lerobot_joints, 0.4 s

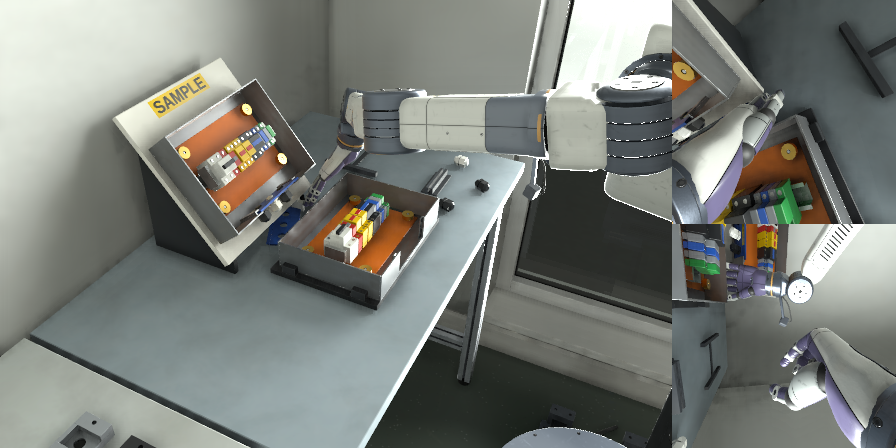R joints 29 41 -78 125 -51 -73 34, 498 -120 191, 83 -41 -37, 55 72 43, 17, tips 15 24 124, 15 69 126, 7 43 74, -10 41 66, -22 39 59. L joints 75 10 -104 51 75 -63 73, 647 65 45, -37 -18 -91, -83 -38 41, 30, tips 56 -104 74, 27 -144 96, 4 -153 102, -18 -145 98, -39 -121 88. Torso joints 779. Base. Camera -140 972 837, 55 -60 -59, -73 -68 0
{"right_j1.pos": 29.1, "right_j2.pos": 41.1, "right_j3.pos": -77.7, "right_j4.pos": 125.0, "right_j5.pos": -51.0, "right_j6.pos": -72.6, "right_j7.pos": 33.5, "right_grip.pos": 18, "right_thumb_x.pos": 15.0, "right_thumb_y.pos": 24.3, "right_thumb_z.pos": 124.3, "right_index_x.pos": 14.9, "right_index_y.pos": 69.4, "right_index_z.pos": 125.6, "right_middle_x.pos": 6.7, "right_middle_y.pos": 43.1, "right_middle_z.pos": 73.7, "right_ring_x.pos": -9.8, "right_ring_y.pos": 40.7, "right_ring_z.pos": 65.6, "right_little_x.pos": -21.6, "right_little_y.pos": 39.2, "right_little_z.pos": 59.3, "left_j1.pos": 75.0, "left_j2.pos": 9.5, "left_j3.pos": -104.1, "left_j4.pos": 50.6, "left_j5.pos": 75.5, "left_j6.pos": -63.1, "left_j7.pos": 73.4, "left_grip.pos": 31, "left_thumb_x.pos": 55.8, "left_thumb_y.pos": -103.9, "left_thumb_z.pos": 74.0, "left_index_x.pos": 26.8, "left_index_y.pos": -143.7, "left_index_z.pos": 96.4, "left_middle_x.pos": 4.4, "left_middle_y.pos": -153.3, "left_middle_z.pos": 102.4, "left_ring_x.pos": -18.2, "left_ring_y.pos": -144.9, "left_ring_z.pos": 97.7, "left_little_x.pos": -39.5, "left_little_y.pos": -120.5, "left_little_z.pos": 88.3, "t1.pos": 778.9, "forward.pos": 0.0, "left.pos": 0.0, "turn_left.pos": 0.0}

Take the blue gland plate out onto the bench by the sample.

{"right_j1.pos": 29.1, "right_j2.pos": 41.2, "right_j3.pos": -77.7, "right_j4.pos": 125.0, "right_j5.pos": -51.0, "right_j6.pos": -72.5, "right_j7.pos": 33.6, "right_grip.pos": 17, "right_thumb_x.pos": 14.8, "right_thumb_y.pos": 24.4, "right_thumb_z.pos": 124.3, "right_index_x.pos": 14.8, "right_index_y.pos": 69.5, "right_index_z.pos": 125.6, "right_middle_x.pos": 6.7, "right_middle_y.pos": 43.3, "right_middle_z.pos": 73.4, "right_ring_x.pos": -9.8, "right_ring_y.pos": 40.8, "right_ring_z.pos": 65.7, "right_little_x.pos": -21.2, "right_little_y.pos": 39.2, "right_little_z.pos": 59.1, "left_j1.pos": 75.2, "left_j2.pos": 10.3, "left_j3.pos": -104.9, "left_j4.pos": 52.3, "left_j5.pos": 73.8, "left_j6.pos": -62.8, "left_j7.pos": 75.2, "left_grip.pos": 31, "left_thumb_x.pos": 55.8, "left_thumb_y.pos": -103.9, "left_thumb_z.pos": 74.1, "left_index_x.pos": 26.8, "left_index_y.pos": -143.3, "left_index_z.pos": 96.7, "left_middle_x.pos": 4.4, "left_middle_y.pos": -153.7, "left_middle_z.pos": 102.0, "left_ring_x.pos": -17.9, "left_ring_y.pos": -144.5, "left_ring_z.pos": 98.3, "left_little_x.pos": -39.4, "left_little_y.pos": -123.0, "left_little_z.pos": 84.8, "t1.pos": 778.9, "forward.pos": -0.1, "left.pos": 0.0, "turn_left.pos": 0.0}
